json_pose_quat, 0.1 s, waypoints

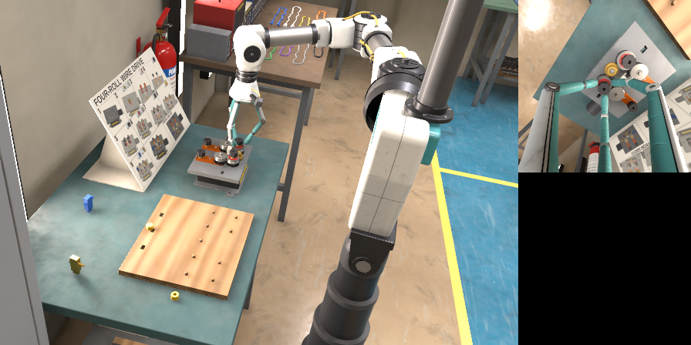R 426 -381 122, 0 0 -100, 96 29 0, 32, tips 0 -22 199, 19 11 199, -19 11 199. Camera 86 879 918, 17 -80 -57, -95 -29 12
{"arm": {"position": [0.426, -0.381, 0.122], "rotation": [0.001, 0.597, 0.802, 0.001], "gripper": 0.032, "thumb": [0.000, -0.022, 0.199], "index": [0.019, 0.011, 0.199], "middle": [-0.019, 0.011, 0.199]}}

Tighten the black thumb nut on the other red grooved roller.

{"arm": {"position": [0.425, -0.381, 0.122], "rotation": [0.001, 0.600, 0.800, 0.000], "gripper": 0.024, "thumb": [0.000, -0.018, 0.199], "index": [0.015, 0.009, 0.199], "middle": [-0.016, 0.009, 0.199]}}
